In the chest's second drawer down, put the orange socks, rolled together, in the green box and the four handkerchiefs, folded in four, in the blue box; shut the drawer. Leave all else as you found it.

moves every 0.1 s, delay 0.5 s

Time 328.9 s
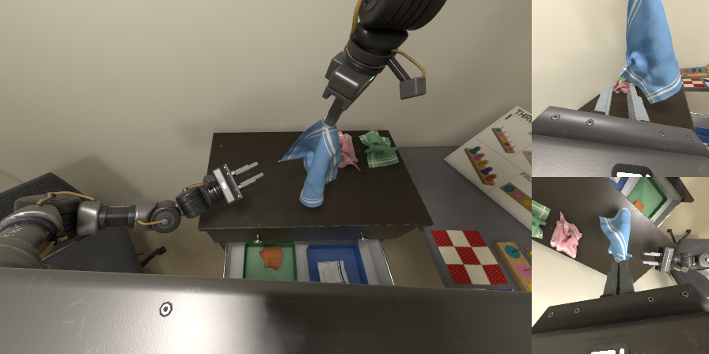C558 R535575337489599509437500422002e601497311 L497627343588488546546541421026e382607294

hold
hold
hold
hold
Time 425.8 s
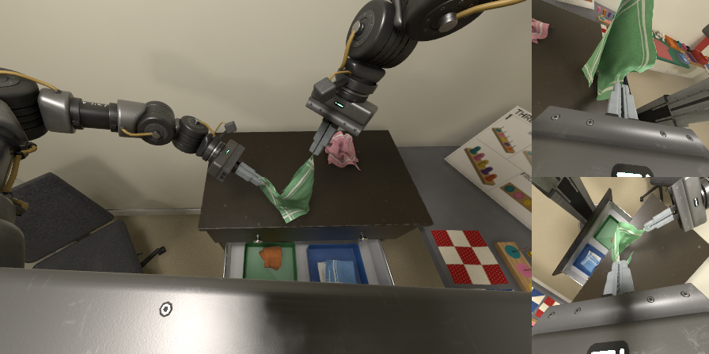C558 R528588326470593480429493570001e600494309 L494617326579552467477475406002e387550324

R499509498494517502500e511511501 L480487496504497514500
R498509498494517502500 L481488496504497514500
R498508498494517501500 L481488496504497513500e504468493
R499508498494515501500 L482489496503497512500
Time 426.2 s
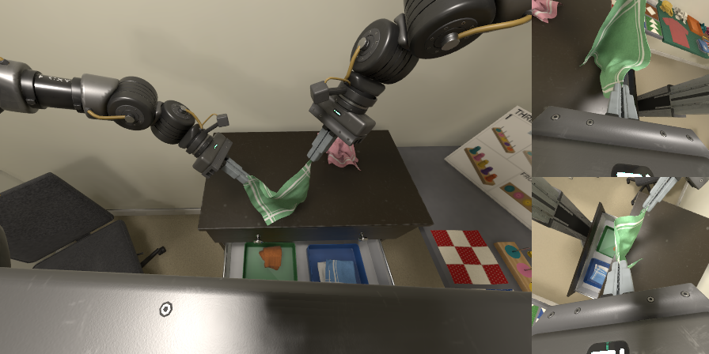C558 R527591325463591480448497585001e606500311 L487613325569567473485477404002e384537321

R499507498495514501500 L484489496503497511500
R499507499496513502500 L486491497503498510500
R499506498496511501500 L487492498502498509500
R500505499497509501500 L488493498502498508500
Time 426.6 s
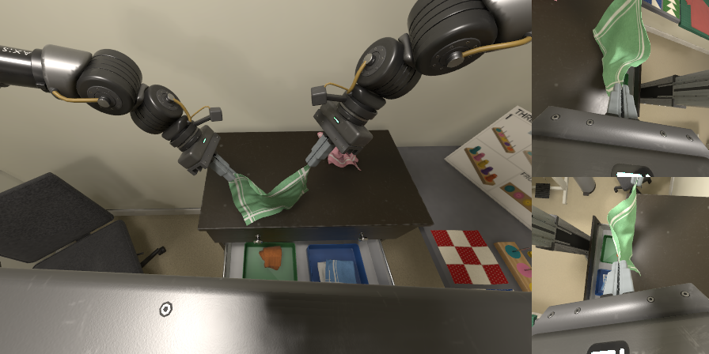C558 R527595324456588483472505596001e610505311 L478607323555582481495481402002e384525318

R499504499498508501500 L490494498502499506500
R499502499498505501500 L494496498501499504500
R499501499499502500500 L497498499
hold
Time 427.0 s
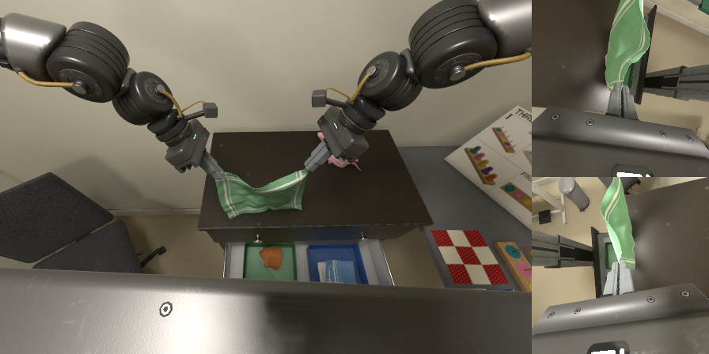C558 R526598323452586485490511599001e613509312 L472603322543589486500484401002e386516315

hold
hold
hold
hold
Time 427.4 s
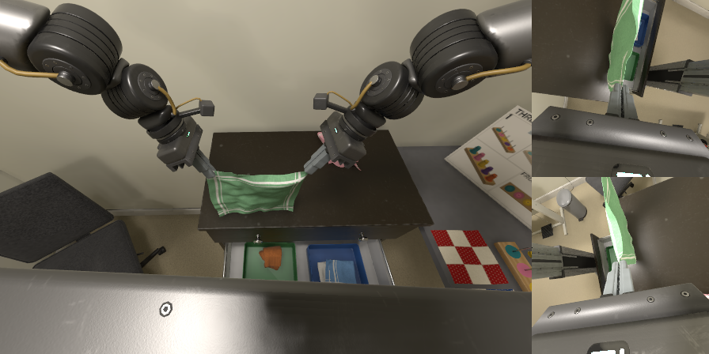C558 R526599323450585486497514599001e614511312 L469601321538592488503486401002e387512314

hold
hold
hold
hold
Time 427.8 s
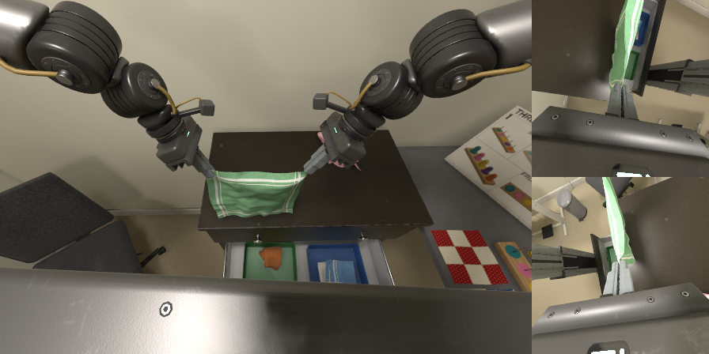C558 R526599323450586487497514599001e614510312 L469601321538592488503486401002e387512314

hold
hold
hold
hold
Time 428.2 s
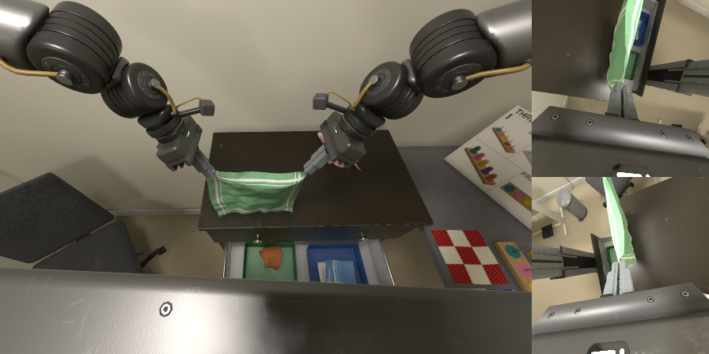C558 R526599323450586487497514599001e614510312 L469601321538592488503486401002e387512314

hold
R501500491496500500500 L500501490497500500500
R501501481492500500500e503499499 L500501479493500500500
R502502470489501500500 L500502468489500499500
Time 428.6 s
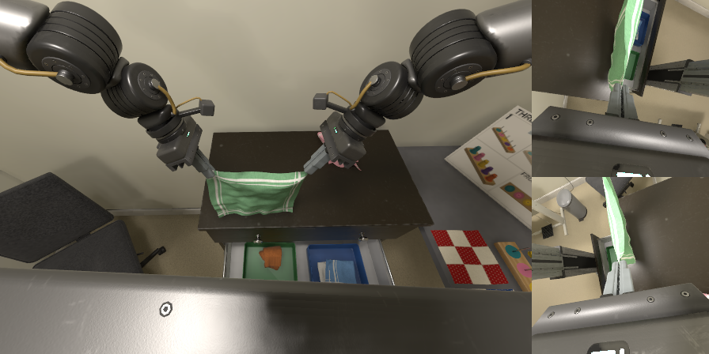C558 R526599323450586487497514599001e614510312 L469601321538592488503486401002e387512314

R502502464487500499500 L500502463487500499500e497505500
R502503461486500499500 L499503461486500500500
R502504464486500500500 L499503462486501500500
R502505471489500500500 L500505469489500500500
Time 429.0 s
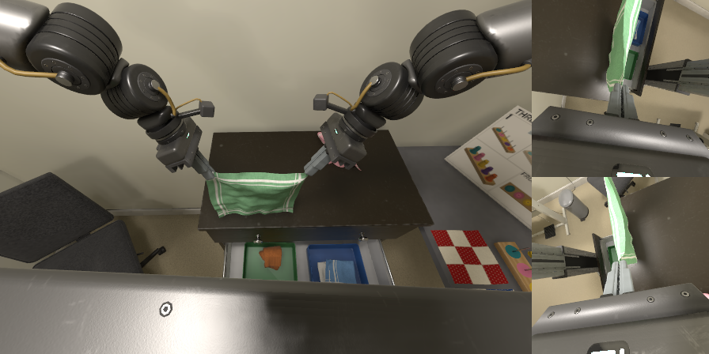C558 R526599318450585481497520598001e615511312 L469602316538591482503480402002e386513314

R501508478492500500500 L500508477492500500500
R500516486 L500516486
R500526491 L500525491
R501535495e498531513 L500535495e506526513
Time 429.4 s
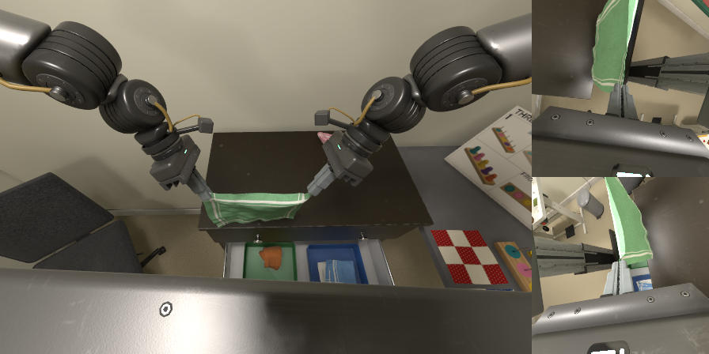C558 R527601305451581468498536593001e616513312 L469603303538587468502464407002e385516315

R501540497e498538513 L500541497e507530514
R501538499 L500538500e506528512
R501531502501500500500 L500531502501500500500e505525508
R500524509504500500500 L500524509504500500500e503515506
